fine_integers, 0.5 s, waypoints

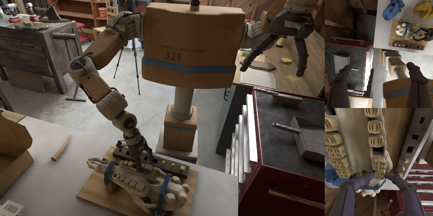R 423 -108 157, 6 35 -93, -99 17 0, 20, tips 0 -16 144, 0 20 146. L 341 228 575, 0 0 -100, 0 -100 0, 126, tips 0 75 146, 0 -74 147. Base. Camera 858 -9 806, -78 -9 -62, -15 99 3
42297,-10784,15663,-18321,21722,3335,2010,0,-1649,14410,0,2020,14556,34099,22803,57507,-31406,-10,41,12610,0,7456,14602,0,-7405,14655,0,0,0

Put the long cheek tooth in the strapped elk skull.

41755,-10679,17886,-18346,21765,3362,4976,0,-3419,14591,0,3102,14672,34140,22801,57518,-31404,-8,39,12610,0,7456,14602,0,-7405,14655,14,8,1
